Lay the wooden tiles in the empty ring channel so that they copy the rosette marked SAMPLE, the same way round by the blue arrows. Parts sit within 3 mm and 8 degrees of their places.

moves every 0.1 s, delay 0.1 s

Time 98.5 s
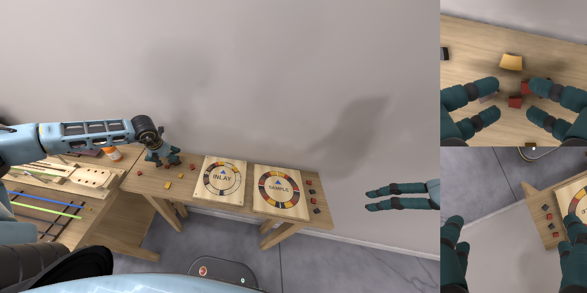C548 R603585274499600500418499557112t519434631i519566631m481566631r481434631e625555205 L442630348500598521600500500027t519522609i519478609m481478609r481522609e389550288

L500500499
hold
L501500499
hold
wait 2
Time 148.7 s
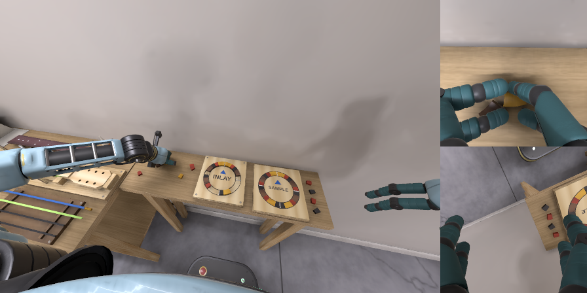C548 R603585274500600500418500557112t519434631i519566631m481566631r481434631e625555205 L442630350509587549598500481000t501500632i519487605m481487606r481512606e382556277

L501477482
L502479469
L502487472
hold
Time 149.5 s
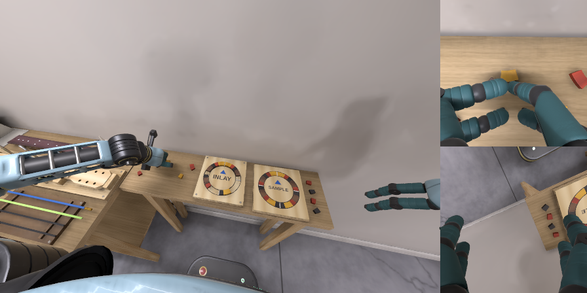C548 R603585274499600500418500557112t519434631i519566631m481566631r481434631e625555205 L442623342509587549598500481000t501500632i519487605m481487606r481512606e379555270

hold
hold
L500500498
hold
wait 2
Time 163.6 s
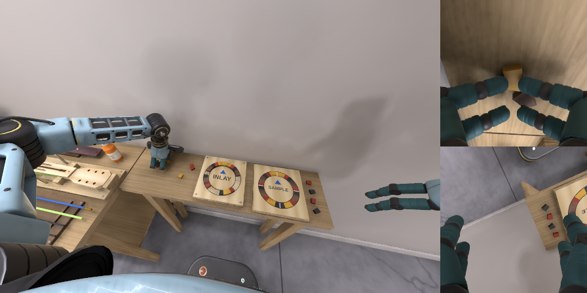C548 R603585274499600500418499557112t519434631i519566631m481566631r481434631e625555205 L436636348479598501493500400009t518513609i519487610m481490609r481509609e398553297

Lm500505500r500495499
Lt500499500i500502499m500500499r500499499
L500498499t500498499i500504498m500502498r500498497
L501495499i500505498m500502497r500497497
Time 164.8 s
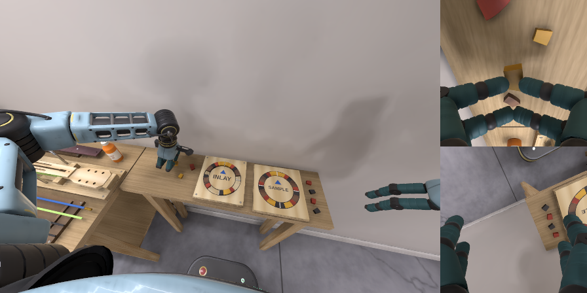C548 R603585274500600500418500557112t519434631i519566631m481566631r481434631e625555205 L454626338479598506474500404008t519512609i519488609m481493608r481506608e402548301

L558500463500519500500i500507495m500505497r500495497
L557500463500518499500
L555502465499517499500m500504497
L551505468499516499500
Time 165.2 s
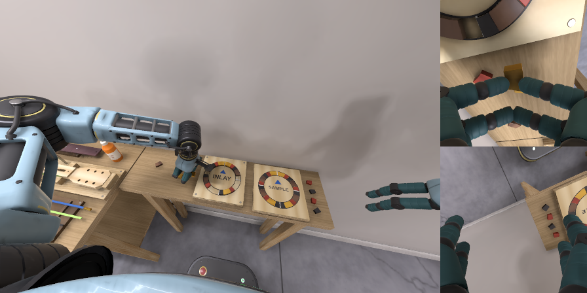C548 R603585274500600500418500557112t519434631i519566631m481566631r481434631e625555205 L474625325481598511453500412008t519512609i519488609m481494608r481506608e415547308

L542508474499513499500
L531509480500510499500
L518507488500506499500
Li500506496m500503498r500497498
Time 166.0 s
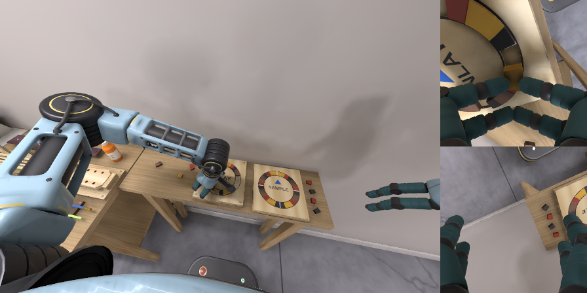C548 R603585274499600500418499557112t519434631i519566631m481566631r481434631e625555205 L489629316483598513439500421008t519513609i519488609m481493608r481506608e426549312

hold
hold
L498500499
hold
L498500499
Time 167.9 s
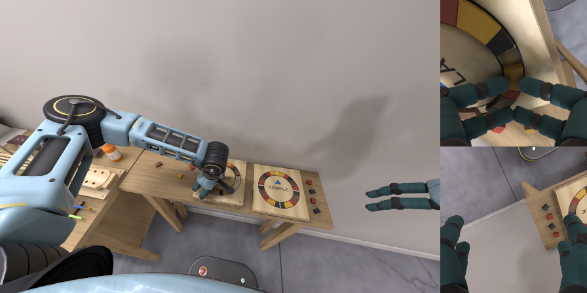C548 R603585274499600500418499557112t519434631i519566631m481566631r481434631e625555205 L489632316484598513436500423008t519512609i519488609m481493608r481506608e426551312

L498501501500503500500i500505497
Lm500503499r500497498
L498501500t500497498i500506496m500503498
Lm500504497r500496497
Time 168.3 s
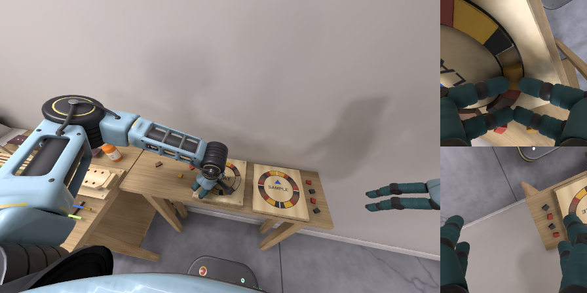C548 R603585274499600500418499557112t519434631i519566631m481566631r481434631e625555205 L488632317484598514434500425008t519512609i519488609m481493608r481506608e426551312

Lt500496498i500507496m500504497
Li500507495r500495497
Lt500498499i500504498m500502499r500498499
L498500500t500500499i500500499m500500501r500501500
L498498500t500502500i500498500m500498500r500503500
L498495500t500505500i500495500m500496500r500504500
L496489500500498499500t500511500i500489500m500486500r500514500
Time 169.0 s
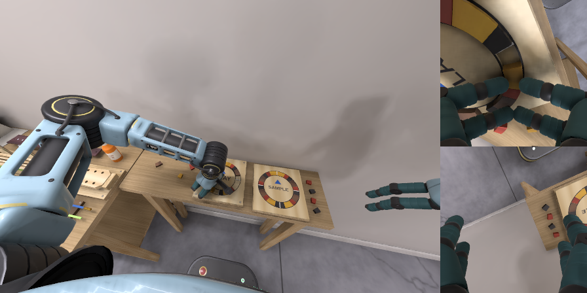C548 R603585274499600500418499557112t519434631i519566631m481566631r481434631e625555205 L488631317484598513434499425012t519514609i519486609m481492608r481508608e425551312

L492482501499495499500t500508500i500492500
L483482505498489497500
L471489510497481495500m500495500r500505500
L459496516496472492500
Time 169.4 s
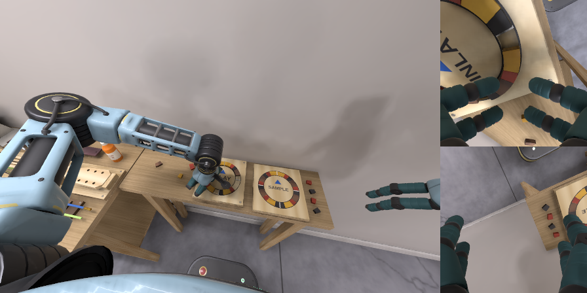C548 R603585274499600500418499557112t519434631i519566631m481566631r481434631e625555205 L483626319486599510443500418027t519522609i519478609m481480609r481521609e418549310

L450500522495466490500e448502473
L446501525496461489500
L444501528497459488500
L444500531499459487500
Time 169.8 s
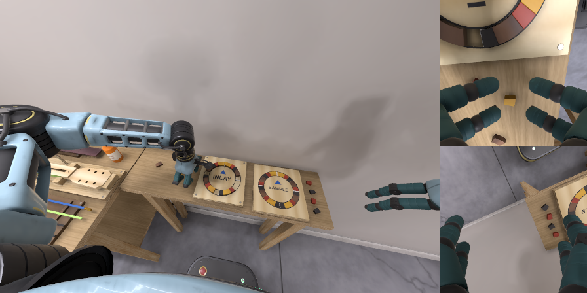C548 R603585274499600500418499557112t519434631i519566631m481566631r481434631e625555204 L466627327497600500484500401028t519522609i519478609m481479609r481521609e400551299

L443499534501459487500
L445500535502460488500
L447504535503462489500
L453508532504467490500
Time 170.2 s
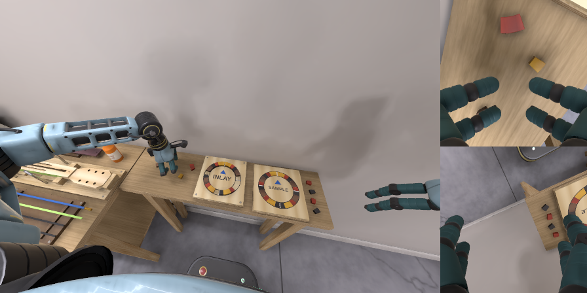C548 R603585274499600500418499557112t519434631i519566631m481566631r481434631e625555205 L448627340512599503532500405028t519522609i519478609m481479609r481521609e388553287

L462510526504474493500
L474508517504482496500
L487505508
L495502503
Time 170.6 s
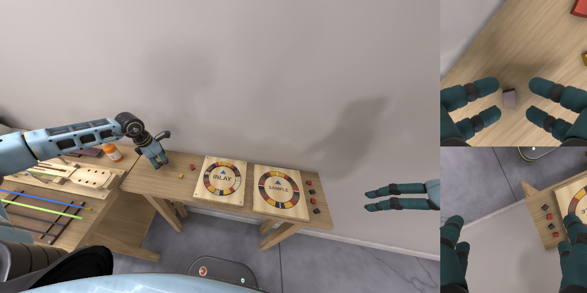C548 R603585274500600500418500557112t519434631i519566631m481566631r481434631e625555205 L438630347517598511555500416028t519522609i519478609m481479609r481521609e385554282

hold
hold
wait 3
L502499499
hold
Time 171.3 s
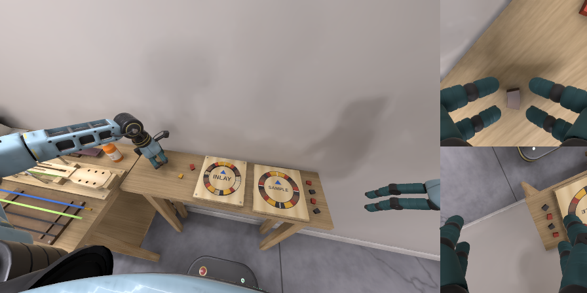C548 R603585274500600500418500557112t519434631i519566631m481566631r481434631e625555205 L437631347517598511555500417028t519522609i519478609m481479609r481521609e385555282

hold
hold
L500499499
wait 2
L499507499t500495500i500505500m500505500r500495500
L499515499
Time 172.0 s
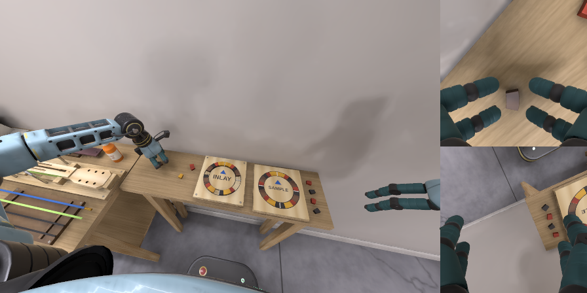C548 R603585274500600500418500557112t519434631i519566631m481566631r481434631e625555205 L438631347517598511555500417027t519522609i519478609m481479609r481521609e385555282

L499517499i500505500
L499513499t500495500i500505500m500505500r500495500
L499507499t500495500i500505500m500505500r500495500
Li500505500r500495500
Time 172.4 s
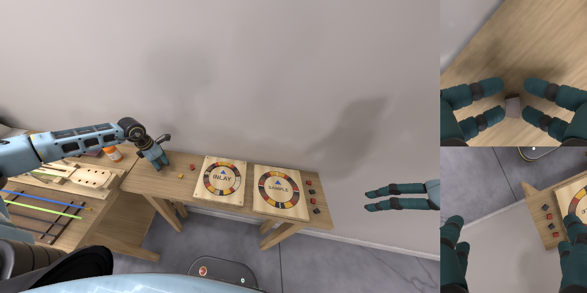C548 R603585274500600500418500557112t519434631i519566631m481566631r481434631e625555205 L438636347517598511555500416015t519516609i519484609m481484609r481516609e386556283

Lt500495500i500505500m500505500r500495500
Lt500495500i500505500m500505500r500495500
Li500505500m500499500r500501500
Lt500495500i500505500
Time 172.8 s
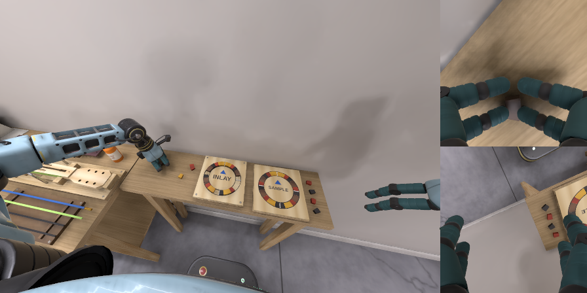C548 R603585274500600500418499557112t519434631i519566631m481566631r481434631e625555205 L438636347517598511555500417003t519510609i519490609m481487610r481512610e386556283

Lt500495500i500505500m500500499
Lt500500499i500501499m500502499r500498499
L500498499t500501499i500501498m500504499r500496499
L501494499
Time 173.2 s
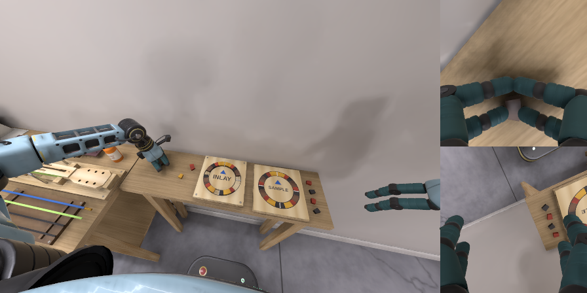C548 R603585274500600500418500557112t519434631i519566631m481566631r481434631e625555205 L438636347517598511555500416000t519507609i519493609m481487609r481512609e386556283

L506486498t500498499i500503498m500505498r500495498
L514477495500498499500t500497498i500504497m500507496r500493496
L529474490500497499500t500497498i500505497e503491506
L542476485500495500500t500499500i500501500m500504498r500496498
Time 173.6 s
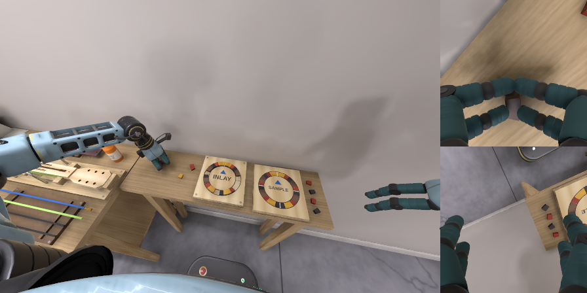C548 R603585274500600500418500557112t519434631i519566631m481566631r481434631e625555205 L441631347517598512556500417000t519507608i519494608m481488610r481512609e386554283

L557484480500493500500
L568492477500492500500
Re501500500 L574497475500492500500i500501499e532496537
L576500474500492499500e539497540
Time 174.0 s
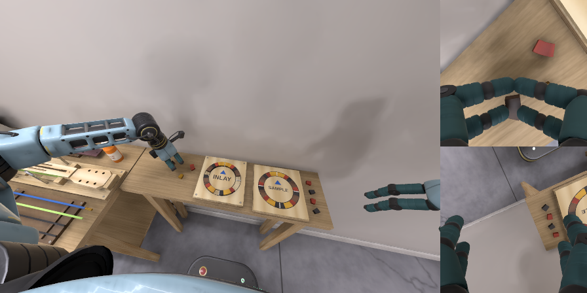C548 R603586274500600500418500557112t519434631i519566631m481566631r481434631e625555205 L461627340515598513563501422000t519507608i519494609m481487610r481512609e393553293

L575500473500491499500e546497540
L575500473500491499500
L575499473500491499500
L575499473500491499500
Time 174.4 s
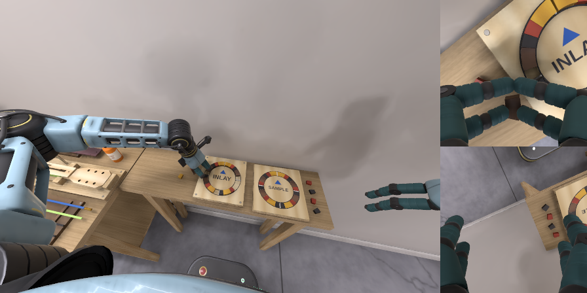C548 R603585274500600500418500557112t519434631i519566631m481566631r481434631e625554205 L487626331514598515571501429000t519507608i519494609m481487610r481512610e410552306

L572501474500492499500
L566503476500492499500
L553507480500494499500
L539509485500495499500
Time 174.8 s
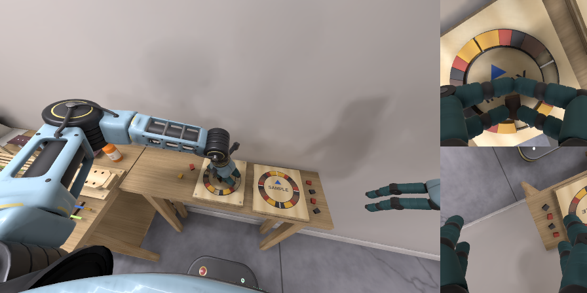C548 R603585274500600500418500557112t519434631i519566631m481566631r481434631e625554204 L511627323512598516577501437000t519507608i519494608m481487610r481512610e432554314

L522508491
L509504496
L502501499
hold
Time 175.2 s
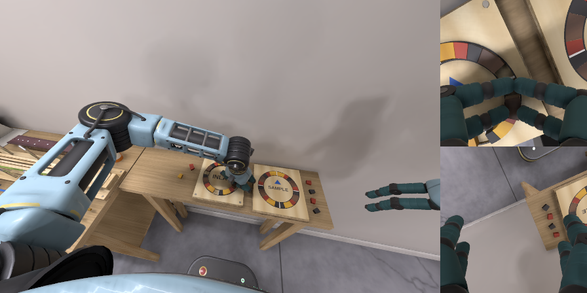C548 R602585274499600500418499557112t519434631i519566631m481566631r481434631e625554205 L519629320512598516579501439000t519507608i519494608m481487610r481512610e438556314

hold
hold
hold
hold
L497500500
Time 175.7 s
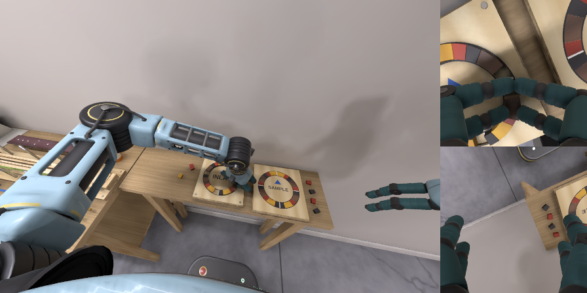C548 R603585274499600500418499557112t519434631i519566631m481566631r481434631e625554205 L519629320512598516579500439000t519507608i519494608m481487610r481512610e438556314

hold
hold
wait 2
L499500499500499500500
L499501499
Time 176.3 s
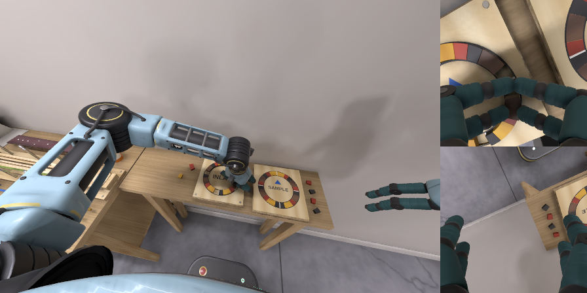C548 R603585274499600500418499557112t519434631i519566631m481566631r481434631e625554205 L519629320512598516579500439000t519507608i519494608m481487610r481512610e438556314

L499503499500499500500
L499504499
L499505499
L499505499
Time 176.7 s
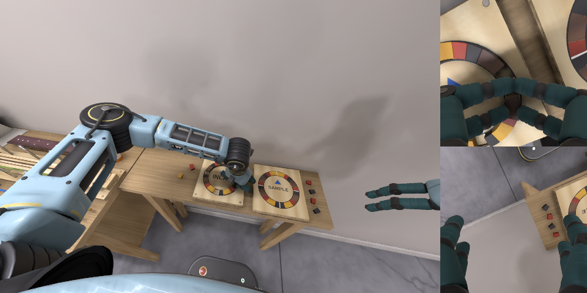C548 R603585274499600500418499557112t519434631i519566631m481566631r481434631e625554205 L519630320512598516580500440000t519507608i519494608m481487610r481512610e438557314

L498503500
L497502501
L498501499e501498500
L500501498500501500500e503498500
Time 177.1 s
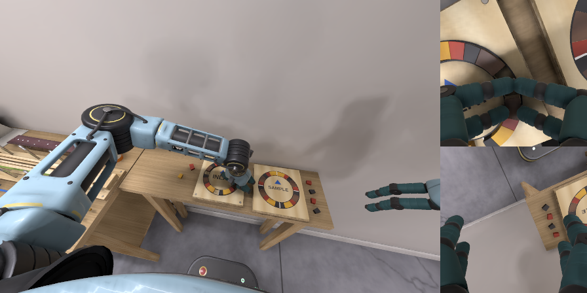C548 R603585274499600500418499557112t519434631i519566631m481566631r481434631e625554205 L519632320512598516580500440000t519507608i519494608m481488610r481512610e438557314

Re500501502 L499501497500503500500e502499500
L498501497500504500500e500500500
Le499501500
L498501498
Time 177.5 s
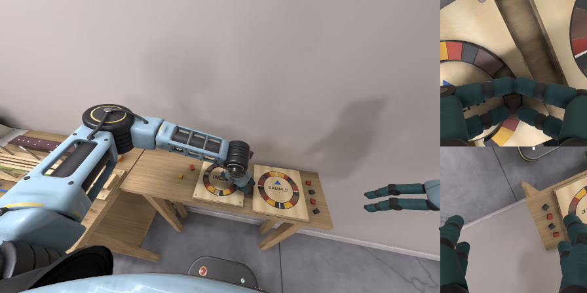C548 R603586274499600500418499557112t519434631i519566631m481566631r481434631e625555204 L519632320512598516578500438000t519507608i519494608m481488610r481512610e438557314

hold
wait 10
Rt500512500i500488500m500488500r500512500 L498500498t500500499i500501499r500497498
L498499498t500503500i500497500m500501498r500499498
Rt500511500i500489500m500489500r500511500 L498497498t500507500i500493500m500498499r500502499
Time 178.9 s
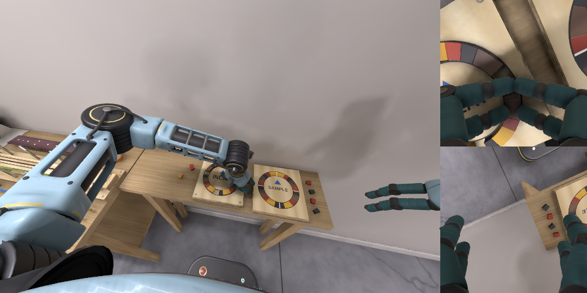C548 R602585274499600500418499557104t519440632i519561632m481561632r481439632e625555205 L518632320512598516578501437000t519507608i519493608m481488610r481512610e438557314

Rt500510499i500490499m500490499r500510499 L499493498t500507501i500492501m500497500r500503500
Rt500511498i500489499m500489499r500510499 L498483495m500497500r500503500
Rt500511494i500489496m500489496r500511496 L496473493
Rt500515485i500488488m500488488r500512488 L486461493t500501500
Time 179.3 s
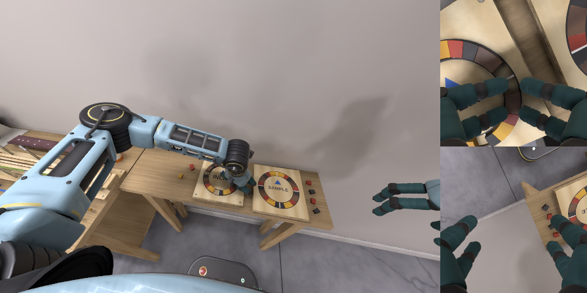C548 R603585274499600500418499557077t519455630i519547631m481547631r481452631e625555205 L518629319512598516578500437012t519514609i519486609m481485609r481514609e437555314

R498501500500501499500t500516483i500483482m500483482r500517482 L472452496499500501500
R495508506501507499500t500513486i500486484m500486484r500514484 L455445498498500502500
R491517513502516498500t500509491i500489488m500489488r500511488 L441443498497500503500
R488530523503527497500t500507496i500491493m500492493r500509493 L434443498496500503500
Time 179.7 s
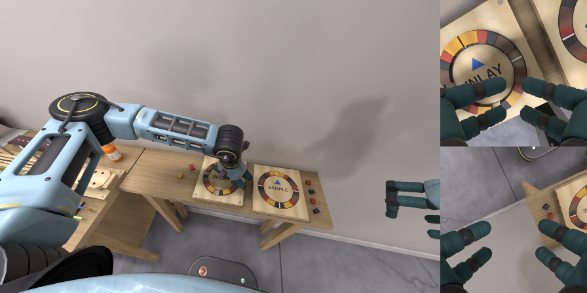C548 R602587275500600501421500561041t519472612i519530615m481530615r481470615e625554206 L508612318512598515578500437013t519515609i519485609m481485609r481515609e423546311

R486541530504536496500t500501499i500497498m500497498r500504498 L431443498496500503500e438478468
R485549535504543494500t500505497i500490495m500490495r500510495 L431445498496500504500e442482464
R486553536504547493500t500501499i500498499m500498499r500502499 L431450498495500504500e446488460
R487554535504548492500m500498499r500501499 L431466497495500504500
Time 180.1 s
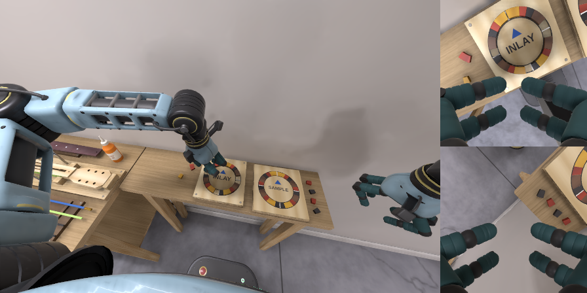C548 R598601286507600502454501589028t519478609i519522609m481522609r481479609e628553218 L485593317509599512578500437013t519515609i519485609m481485609r481515609e402540299

R487554531504548492500i500501500 L430483497495500504500
R487552527503546492500 L430494497496500504500
R488547522502543493500 L430499498496500504500
R490538516501535495500 L430500497496500504500
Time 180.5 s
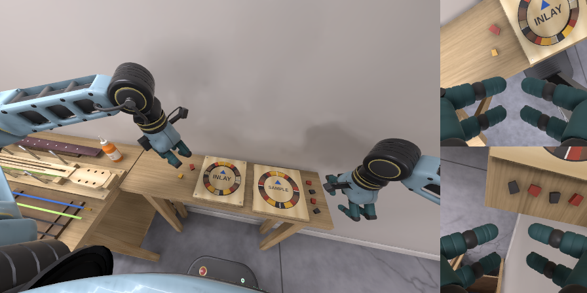C548 R595620297516599497509501600028t519478609i519522609m481522609r481478609e627555237 L461586317506600507578500437013t519515609i519485609m481485609r481515609e386544283

R493528511501527496500 L430500497496500504500
R496517506501516497500 L430500496496500504500
L432500497496500504500
L441500497497500504500
